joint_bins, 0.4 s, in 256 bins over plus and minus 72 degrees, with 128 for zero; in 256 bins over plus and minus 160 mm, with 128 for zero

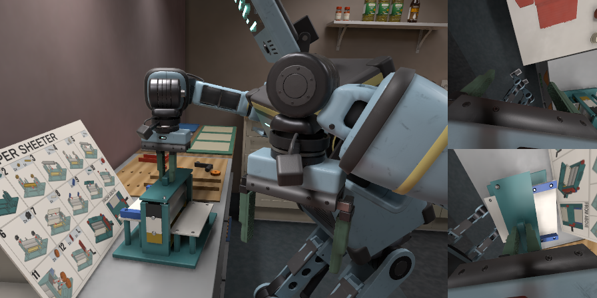R joints 131 15 -90 98 -78 92 17, 457 -8 183, -1 -1 -100, 91 -40 0, 15. L joints 148 89 -90 127 -72 112 -93, 329 418 239, 0 0 -100, 70 -71 -1, 110. Torso joints 377. Base. Camera 506 747 471, -24 -93 -27, -97 24 3

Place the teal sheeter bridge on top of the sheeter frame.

127 128 127 128 127 127 128 20 128 128 128 128 128 128 128 255 128 128 128 128
